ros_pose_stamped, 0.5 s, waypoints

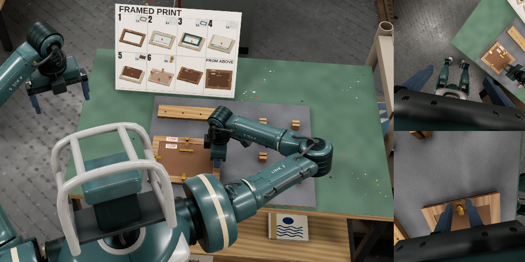R 358 -384 36, 0 0 -100, -90 44 0, 30. L 415 28 441, 0 0 -100, 0 -100 0, 110. Base. Camera -490 67 1484, 54 -24 -80, -38 -93 2
right_pose: {position: {x: 0.3581, y: -0.3839, z: 0.0359}, orientation: {x: 0.531, y: -0.847, z: 0.001, w: 0.002}}
right_gripper: {position: 0.0305}
left_pose: {position: {x: 0.4155, y: 0.0283, z: 0.4408}, orientation: {x: 1.000, y: 0.000, z: 0.000, w: 0.000}}
left_gripper: {position: 0.1100}
base: {forward: 0.0000, left: 0.0000, turn_left: 0.000}

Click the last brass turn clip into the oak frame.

right_pose: {position: {x: 0.3746, y: -0.3530, z: 0.0839}, orientation: {x: 0.531, y: -0.848, z: 0.001, w: 0.001}}
right_gripper: {position: 0.0739}
left_pose: {position: {x: 0.4154, y: 0.0284, z: 0.4408}, orientation: {x: 1.000, y: 0.000, z: 0.000, w: 0.000}}
base: {forward: -0.0001, left: 0.0001, turn_left: 0.000}
